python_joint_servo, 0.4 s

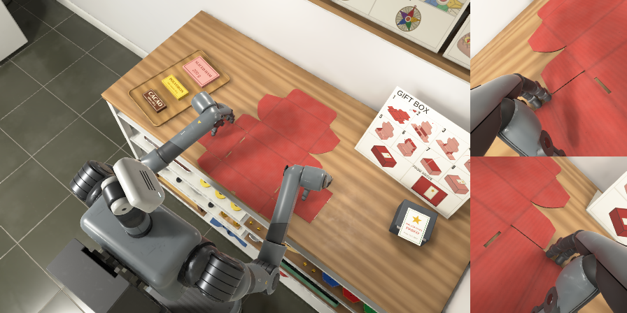R joints 17 14 -10 96 9 -86 19, 585 -241 847, -20 1 -98, 98 -6 -20, 88, tips 17 -5 124, 28 99 125, 6 99 124, -17 100 121. L joints 23 13 -13 89 12 -83 16, 615 203 847, -20 1 -98, -98 6 20, 88, tips 17 5 124, 28 -99 125, 6 -100 124, -17 -100 121. Torso joints 680. Base. Camera -61 -406 2245, 37 30 -88, 59 -81 -3
right.servo_j([0.296, 0.251, -0.176, 1.681, 0.164, -1.495, 0.339])
right.gripper.move(0.088)
right.move_thumb(0.017, -0.005, 0.124)
right.move_index(0.028, 0.099, 0.125)
right.move_middle(0.006, 0.099, 0.124)
right.move_ring(-0.017, 0.100, 0.121)
left.servo_j([0.400, 0.231, -0.229, 1.560, 0.206, -1.445, 0.285])
left.gripper.move(0.088)
left.move_thumb(0.017, 0.005, 0.124)
left.move_index(0.028, -0.099, 0.125)
left.move_middle(0.006, -0.100, 0.124)
left.move_ring(-0.017, -0.100, 0.121)
torso.move(0.680)
base.move(0.000, 0.000, 0.000)

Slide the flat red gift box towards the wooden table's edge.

right.servo_j([0.131, 0.246, -0.181, 1.887, 0.136, -1.551, 0.335])
right.move_thumb(0.017, -0.006, 0.124)
right.move_ring(-0.018, 0.100, 0.121)
left.servo_j([0.238, 0.224, -0.247, 1.778, 0.164, -1.519, 0.297])
left.move_thumb(0.017, 0.006, 0.124)
left.move_middle(0.006, -0.100, 0.125)
left.move_ring(-0.018, -0.100, 0.121)
